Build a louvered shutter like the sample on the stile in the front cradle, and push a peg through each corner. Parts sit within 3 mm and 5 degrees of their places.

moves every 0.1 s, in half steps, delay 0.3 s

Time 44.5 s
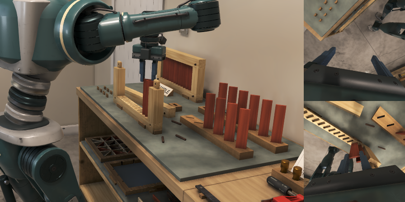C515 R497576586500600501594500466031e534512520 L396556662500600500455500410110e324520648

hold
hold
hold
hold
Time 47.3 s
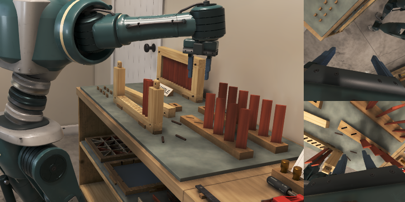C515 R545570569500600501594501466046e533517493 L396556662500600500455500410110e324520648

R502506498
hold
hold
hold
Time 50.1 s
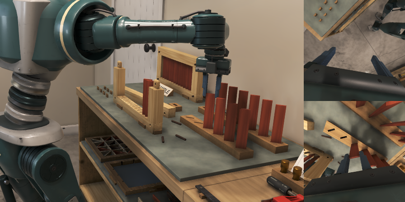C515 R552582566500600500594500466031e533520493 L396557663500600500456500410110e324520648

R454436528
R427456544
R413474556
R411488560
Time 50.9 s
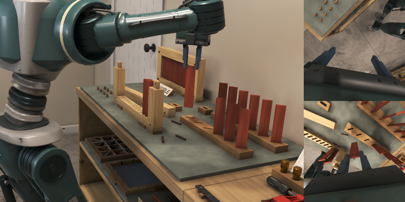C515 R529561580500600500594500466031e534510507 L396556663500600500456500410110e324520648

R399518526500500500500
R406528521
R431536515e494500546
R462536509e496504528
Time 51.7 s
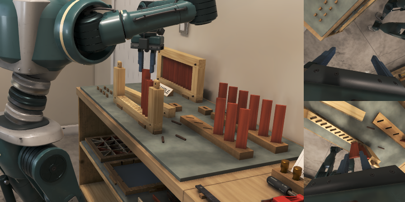C515 R494570591500600500594500466031e532509527 L396557663500600500455500410110e324520648

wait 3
R502510500
R502520500
R502526500
R500528500
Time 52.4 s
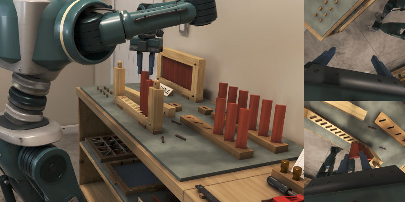C515 R494570591500600500594500466031e532509527 L396556663500600500455500410110e324520648

R500518500
hold
R500500500
hold
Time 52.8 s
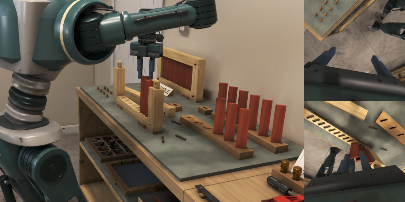C515 R495576591500600500594500466031e533512527 L396556663500600500456500410110e324520648

R500500500502500500511
hold
hold
hold
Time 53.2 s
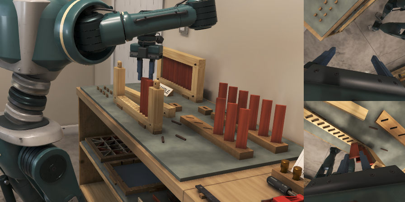C515 R495576591500600500594500466033e533512527 L396557663500600500455500410110e324520648

hold
hold
hold
hold
hold
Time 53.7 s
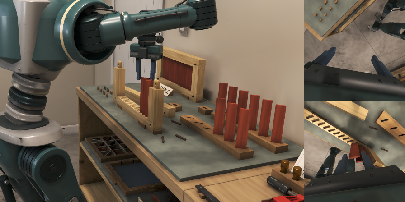C515 R495576592500600501594500466042e533512527 L396556663500600500456500410110e324520648

R502474498
R509448493
R540446475
R571460457498500500503
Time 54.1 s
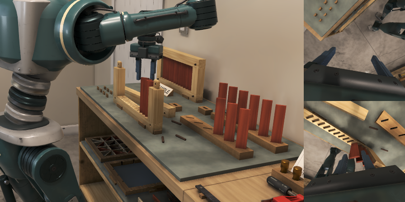C515 R495574591500600501594500466042e533511526 L396557663500600500456500410110e324520648

R586478448
R591494444e502510413
R593502442
R593504442
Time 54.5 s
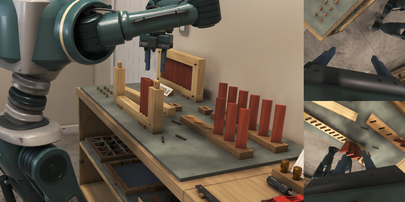C515 R508565583500600500594500466045e534510513 L396556662500600500455500410110e324520648

R591508442
R591510442500500498503
R589512442
R591514440
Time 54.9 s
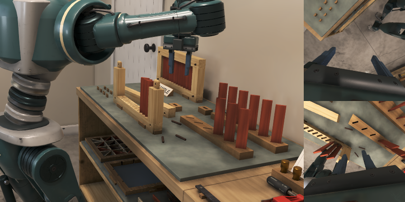C515 R529566571500600500594500466045e533514495 L396556662500600500456500410110e324520648

R589522442e487512460
R582530447
R560534462
R534536476
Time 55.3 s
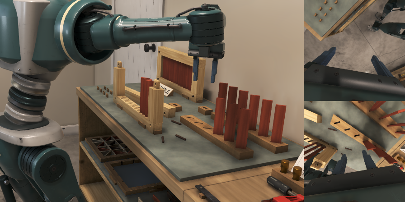C515 R549570558500600501594500466048e531519485 L396556662500600500455500410110e324520648

R516522490
hold
hold
hold
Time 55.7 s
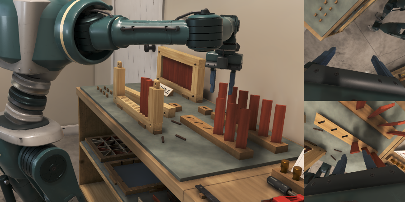C515 R558576552500600500594500466048e530521482 L396557662500600500455500410110e324520648

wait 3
R500514502500498500497
R500526502500498502494
R500528502
R498524500
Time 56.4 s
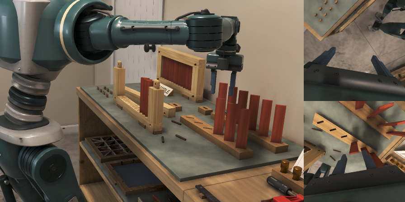C515 R558576552501600501594499466048e530521482 L396556663500600500456500410110e324520648

R498514500
hold
hold
R500500500500500500460
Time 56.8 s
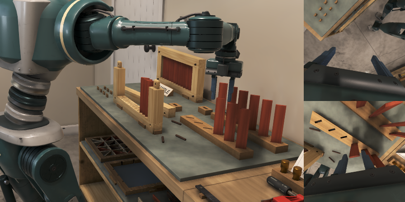C515 R558582552500600500594500467042e530522482 L396556663500600500455500410110e324520648

R500500500500500500460
R500500500500500500460
R500500500500500500467
hold
hold
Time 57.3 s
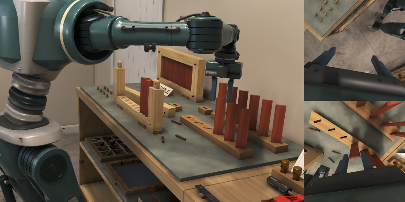C515 R558582552500600500594500467032e530522482 L396556663500600500455500410110e324520648

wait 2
R502474500
R500448500
R495428503
R488422510
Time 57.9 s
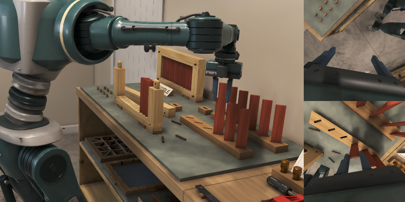C515 R558580552500600500594500467031e530522482 L396556663500600500455500410110e324520648

R465430531e505472521
R440448550
R429464563
R426480568
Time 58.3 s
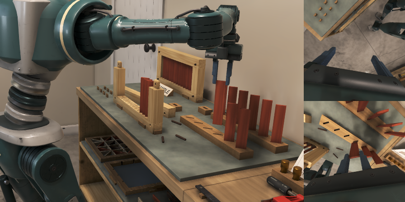C515 R554565555500600501594500467031e530518484 L396556662500600500456500410110e324520648

R427488573
R429492575500502500500
R427496575e506472572
R425498572
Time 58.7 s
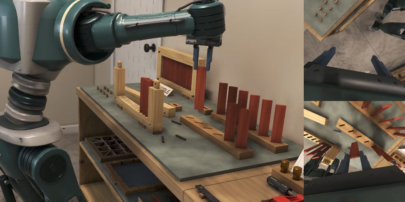C515 R538559570500600500594500467031e533513495 L396556662500600500456500410110e324520648

R422502566
R417508561
R410512550
R408516539
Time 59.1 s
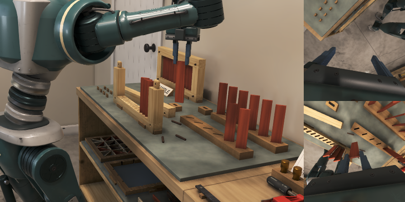C515 R521558586501600500594499466031e534508512 L396556663500600500455500410110e324520648

R407526531
R416536523e488496557
R441542514
R469540508
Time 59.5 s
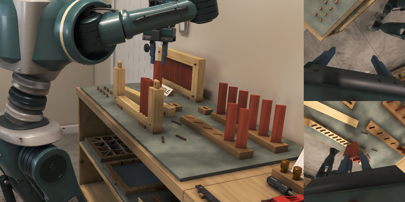C515 R501562595501600500594499466031e532507527 L396556663500600500455500410110e324520648

R488524502
hold
hold
hold
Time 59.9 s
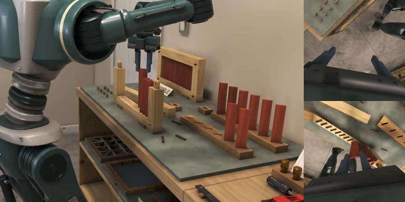C515 R492570597500600500594500466031e531508533 L396557663500600500455500410110e324520648

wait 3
R500508500
R500516500500498500500
R500518500
R500516500
R500518500
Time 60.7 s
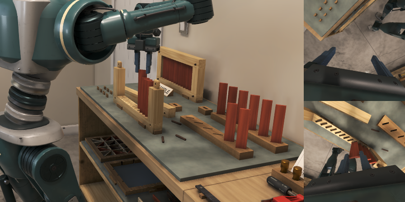C515 R492571597500600500594500466031e531509533 L396556663500600500456500410110e324520648

R502522500500500500500
R502514500
R500504500
hold
